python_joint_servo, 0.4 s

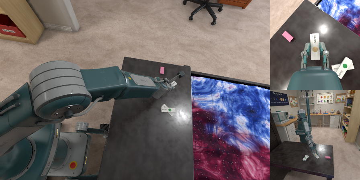R joints -27 57 78 -99 -8 -86, 667 364 63, 54 44 -72, 60 -80 -4, 25. Camera 447 49 696, 4 40 -92, 100 4 7
arm.servo_j([-0.473, 0.998, 1.362, -1.725, -0.145, -1.507])
arm.gripper.move(0.025)

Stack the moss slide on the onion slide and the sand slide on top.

arm.servo_j([-0.510, 0.962, 1.421, -1.467, 0.092, -1.536])
arm.gripper.move(0.000)
